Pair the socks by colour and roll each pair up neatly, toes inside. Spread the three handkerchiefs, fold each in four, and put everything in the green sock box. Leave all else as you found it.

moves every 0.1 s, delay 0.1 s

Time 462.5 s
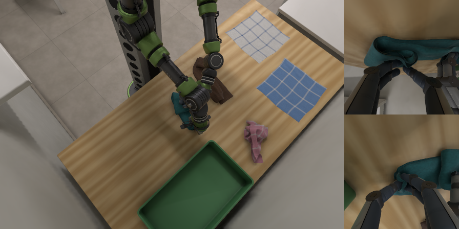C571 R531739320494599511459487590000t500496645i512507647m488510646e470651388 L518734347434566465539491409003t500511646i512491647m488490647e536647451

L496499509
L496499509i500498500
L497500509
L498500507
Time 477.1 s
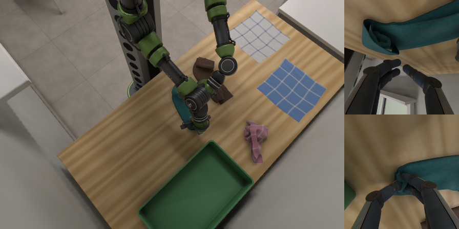C571 R531739320494599511459487590000t500496645i512507647m488509646e470651388 L519722352429570506492500400003t500511646i512490647m488491647e541642441

L537487521499497497500
L541487523500497497500
L542488525500498497500
L543489526500499497500
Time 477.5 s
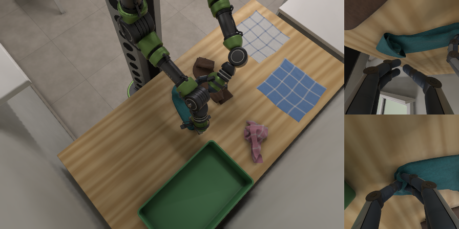C571 R531739320494599511459487590000t500496645i512506647m488509646e470651388 L531718358431572502496499400003t500511646i512490647m488491647e542646450

R499497501 L542490528500500497500
R499492502 L542490528500500497500
R499484503 L541492529500500496500
R499478505 L541494530500500496500
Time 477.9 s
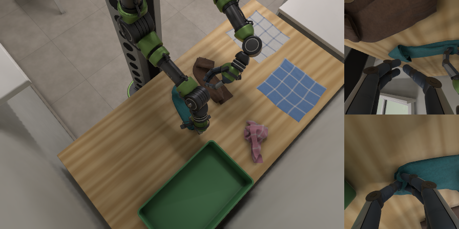C571 R531738320494599511459487590000t500496645i512506647m488509646e470651388 L546714367433574501497499400003t500511646i512490647m488491647e543647456

R499473508500502499500 L540497532
R499472511501505500500 L539499533
R499471513501508500500 L539501533
R499472516501509500500 L539502533
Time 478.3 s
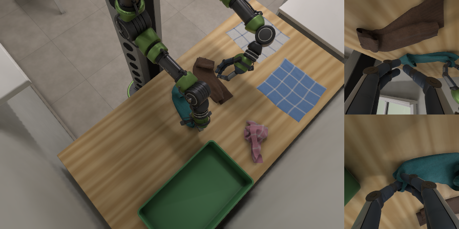C571 R530728323495599512462487592000t500496645i512506647m488509646e466650392 L562713379436577501497499400003t500511646i512490647m488491647e546648461

R498474518501510500500 L537504532
R499475520501511500500 L533504531
R498477522501511501500 L527505526
R498478524501511500500 L520504521
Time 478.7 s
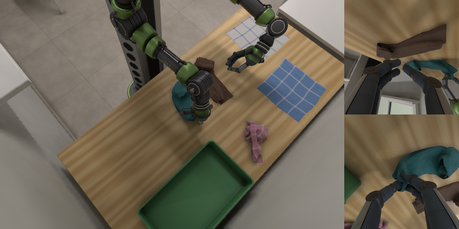C571 R530721328497599513472486595000t500496645i512506647m488509646e463650394 L573714388436577501497499400003t500511646i512490647m488491647e549648462

R497480526501510500500 L512502513
R498481527501510500500
R498484527501510500500 L501500502
R498486528501511500500
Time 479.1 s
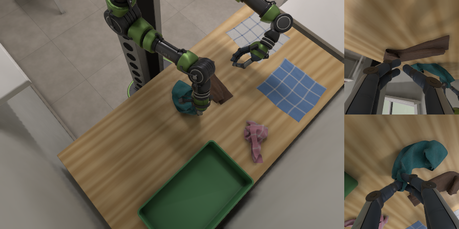C571 R530714336498599514484486598000t500496645i512506647m488509646e458649396 L579715393436577501497499400003t500511646i512490647m488491647e551647462

R498488529501511500500
R497489531502511500500
R498491531502510500500
R497493531502510500500
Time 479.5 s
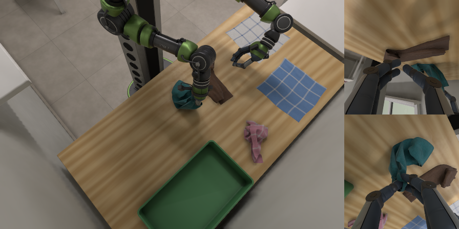C571 R529709347500599515498485599000t500496645i512506647m488509646e451647395 L579715393436577502497499400003t500511646i512490647m488491647e551647462

R497497531501510500500
R498499532501511500500
R498502532501511500500
R497503532501512500500
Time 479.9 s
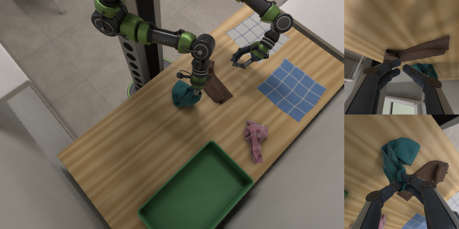C571 R529708357502599516508484598000t500496645i512506647m488509646e447646393 L579715393436577502497499400003t500511646i512490647m488491647e551647462

R497505531501512500500
R498507531502512500500
R498511530502512500500
R498514529502512500500
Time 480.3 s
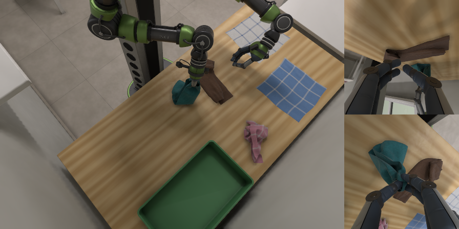C571 R528709367505599516522483596000t500496645i512506648m488509646e445646388 L579715393436577502497499400003t500511646i512490647m488491647e551647462

R498518526501512500500
R498520523501511500500
R498523520502511499500
R498525517502510499500
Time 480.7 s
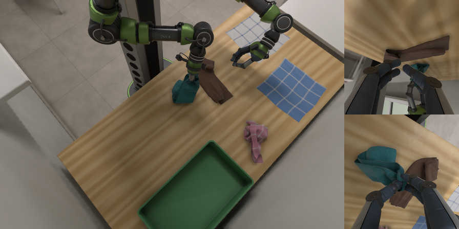C571 R528715376507598517535482592000t500496645i512506648m488509646e445646383 L579715393436577502497499400003t500511646i512490647m488491647e551647462

R498527513
R499526509501504500500
R499522506
R499517504
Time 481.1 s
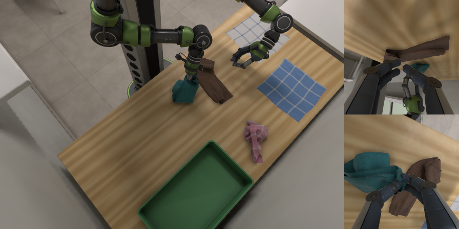C571 R528725381509598518544480588000t500496645i512506648m488509645e447647381 L579715393436577502497499400003t500511646i512490647m488491647e551647462

R499510502
hold
hold
hold
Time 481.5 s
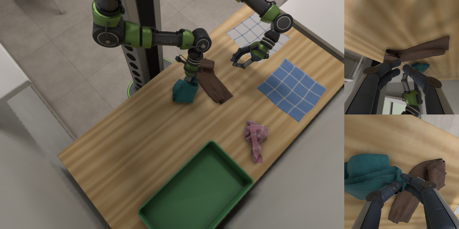C571 R528729382509598518544480587000t500496645i512506648m488509645e448647381 L579715393436577502497499400003t500511646i512490647m488491647e551647462

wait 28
R499499502501500499500
R498499504502500499500
R497498506503501498500
R496498507503501498500
R495498509504502498500
